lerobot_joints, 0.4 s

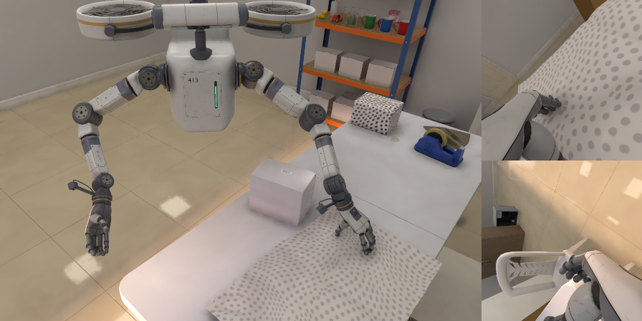R joints 13 64 -55 87 -58 -19 -91, 502 -335 843, 90 44 6, 29 -49 -82, 70, tips 15 5 124, 21 89 126, 4 89 125, -13 90 122, -28 92 108. L joints 46 54 -75 51 40 -36 65, 487 499 753, -4 6 -100, -76 -65 -1, 96, tips 16 9 123, 21 -106 124, 4 -107 125, -13 -107 122, -28 -103 103. Torso joints 602. Camera 1320 13 1694, -82 9 -57, 9 100 2
{"right_j1.pos": 13.0, "right_j2.pos": 64.1, "right_j3.pos": -54.9, "right_j4.pos": 87.0, "right_j5.pos": -58.1, "right_j6.pos": -19.5, "right_j7.pos": -90.7, "right_grip.pos": 73, "right_thumb_x.pos": 14.7, "right_thumb_y.pos": 4.6, "right_thumb_z.pos": 124.4, "right_index_x.pos": 21.1, "right_index_y.pos": 89.2, "right_index_z.pos": 125.5, "right_middle_x.pos": 3.8, "right_middle_y.pos": 89.1, "right_middle_z.pos": 125.3, "right_ring_x.pos": -12.6, "right_ring_y.pos": 90.1, "right_ring_z.pos": 121.9, "right_little_x.pos": -27.8, "right_little_y.pos": 91.9, "right_little_z.pos": 108.3, "left_j1.pos": 46.2, "left_j2.pos": 54.1, "left_j3.pos": -74.9, "left_j4.pos": 51.0, "left_j5.pos": 40.2, "left_j6.pos": -35.9, "left_j7.pos": 65.2, "left_grip.pos": 100, "left_thumb_x.pos": 15.8, "left_thumb_y.pos": 9.2, "left_thumb_z.pos": 123.2, "left_index_x.pos": 21.0, "left_index_y.pos": -105.7, "left_index_z.pos": 124.2, "left_middle_x.pos": 4.5, "left_middle_y.pos": -106.9, "left_middle_z.pos": 125.1, "left_ring_x.pos": -12.6, "left_ring_y.pos": -106.9, "left_ring_z.pos": 122.0, "left_little_x.pos": -27.8, "left_little_y.pos": -103.1, "left_little_z.pos": 102.9, "t1.pos": 602.3}

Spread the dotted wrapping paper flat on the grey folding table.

{"right_j1.pos": 13.1, "right_j2.pos": 64.1, "right_j3.pos": -55.0, "right_j4.pos": 87.0, "right_j5.pos": -57.7, "right_j6.pos": -19.6, "right_j7.pos": -91.1, "right_grip.pos": 73, "right_thumb_x.pos": 14.7, "right_thumb_y.pos": 4.9, "right_thumb_z.pos": 124.4, "right_index_x.pos": 21.0, "right_index_y.pos": 88.8, "right_index_z.pos": 125.5, "right_middle_x.pos": 3.9, "right_middle_y.pos": 88.6, "right_middle_z.pos": 125.3, "right_ring_x.pos": -12.5, "right_ring_y.pos": 89.4, "right_ring_z.pos": 121.5, "right_little_x.pos": -27.7, "right_little_y.pos": 92.0, "right_little_z.pos": 108.3, "left_j1.pos": 44.6, "left_j2.pos": 56.3, "left_j3.pos": -74.4, "left_j4.pos": 50.8, "left_j5.pos": 41.5, "left_j6.pos": -37.7, "left_j7.pos": 66.1, "left_grip.pos": 100, "left_thumb_x.pos": 15.2, "left_thumb_y.pos": 6.6, "left_thumb_z.pos": 123.7, "left_index_x.pos": 20.9, "left_index_y.pos": -105.9, "left_index_z.pos": 124.4, "left_middle_x.pos": 3.6, "left_middle_y.pos": -103.2, "left_middle_z.pos": 126.1, "left_ring_x.pos": -12.6, "left_ring_y.pos": -106.2, "left_ring_z.pos": 122.0, "left_little_x.pos": -28.1, "left_little_y.pos": -104.2, "left_little_z.pos": 101.9, "t1.pos": 602.1}
